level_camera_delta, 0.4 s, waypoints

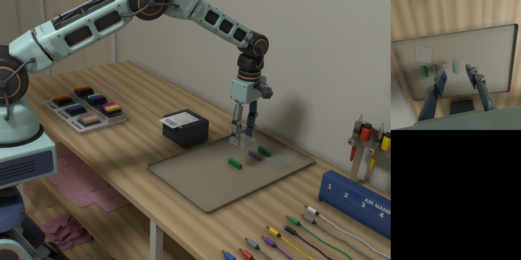R 179 648 1268, 1 100 0, -67 1 -74, 55. Base. Camera 1533, 3 45 89, 100 -6 0

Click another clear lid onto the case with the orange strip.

R373499582500536501492
